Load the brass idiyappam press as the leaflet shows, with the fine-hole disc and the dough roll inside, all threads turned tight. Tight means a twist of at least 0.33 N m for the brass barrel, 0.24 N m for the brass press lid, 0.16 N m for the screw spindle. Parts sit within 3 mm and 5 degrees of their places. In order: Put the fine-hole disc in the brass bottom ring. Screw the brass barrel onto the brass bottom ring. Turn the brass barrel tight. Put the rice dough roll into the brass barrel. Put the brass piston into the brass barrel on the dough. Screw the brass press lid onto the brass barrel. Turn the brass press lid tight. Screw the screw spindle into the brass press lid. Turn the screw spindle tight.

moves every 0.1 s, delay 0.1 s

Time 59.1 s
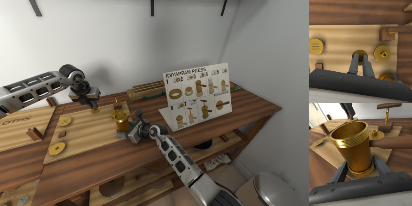C537 R462611348420541544548500588069e545592263 L426591366497596529599500511013e391542288

L542481480500505500500e506494508
L542482480499506500500e508497509
L541482480499506499500e510497511
L541484480500506499500e511496512
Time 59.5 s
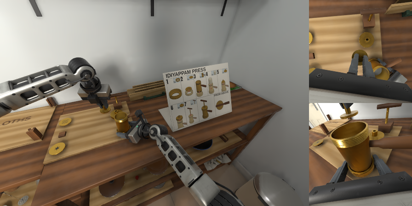C537 R462611348420541543548500588069e545592263 L445583357499596530600500502013e394540291

L540487481500506500500
L532496485500506500500
L519507491500505500500
L508511496
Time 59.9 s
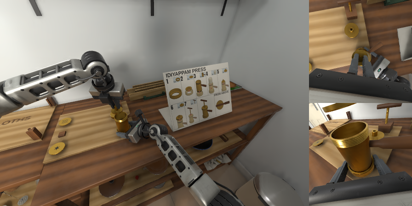C537 R462611348420541544548500588069e545592263 L461577349502595530600500493013e399538297

L503506498
hold
hold
hold
